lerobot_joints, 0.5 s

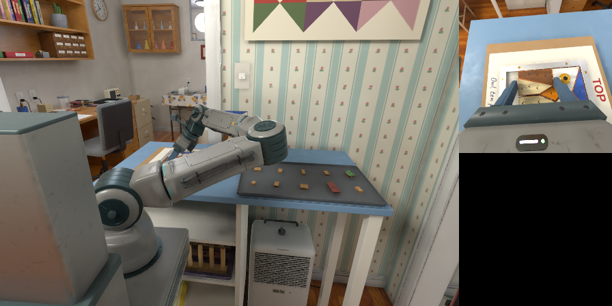R joints 74 76 96 117 132 -60 -50, 492 6 43, 8 61 -79, 100 -8 3, 76. Torso joints 430. Base. Camera -405 -286 421, 93 6 -36, 7 -100 0
{"j1.pos": 74.3, "j2.pos": 75.8, "j3.pos": 95.8, "j4.pos": 117.1, "j5.pos": 132.0, "j6.pos": -60.5, "j7.pos": -50.2, "grip.pos": 69, "t1.pos": 430.1, "forward.pos": 0.0, "left.pos": 0.0, "turn_left.pos": 0.0}

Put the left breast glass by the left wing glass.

{"j1.pos": 74.4, "j2.pos": 75.8, "j3.pos": 95.9, "j4.pos": 117.1, "j5.pos": 132.0, "j6.pos": -60.5, "j7.pos": -50.2, "grip.pos": 82, "t1.pos": 430.1, "forward.pos": 0.0, "left.pos": -0.1, "turn_left.pos": 0.0}
